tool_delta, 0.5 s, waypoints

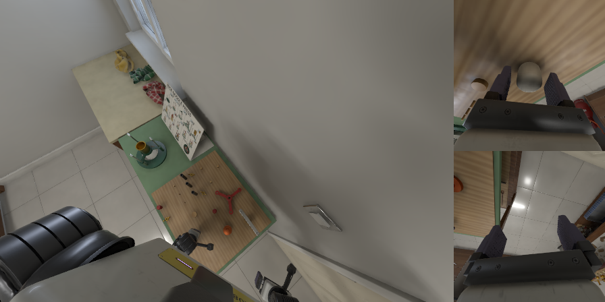R 172 758 -269, 0 100 0, 89 0 -46, 94. L -174 916 -129, 0 100 0, -39 0 -92, 62. Base. Head 27 68. Camera 961, 0 93 38, 100 0 0

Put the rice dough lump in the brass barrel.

R500500500 L500500503500500500472
